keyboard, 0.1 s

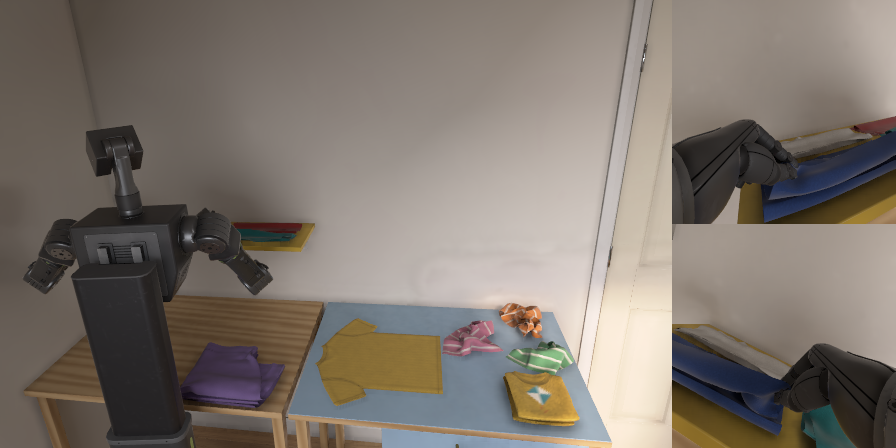R -548 690 1795, -30 84 45, 14 -42 89, 0, tips 9 35 105, 14 42 105, 3 40 106, -11 38 102, -24 40 92. L -787 691 1833, 71 68 20, -14 41 -90, 0, tips 13 -34 106, 20 -41 105, 6 -40 106, -8 -36 47, -18 -35 43. Base. Camera 1906, -2 36 93, 100 5 0

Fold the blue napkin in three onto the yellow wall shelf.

R> thumb 0 -3 1 index 0 1 1 middle 0 2 1 ring 0 2 0 little 0 1 0 L> a1 f1 thumb 0 2 2 middle 0 -1 0 ring 0 0 1
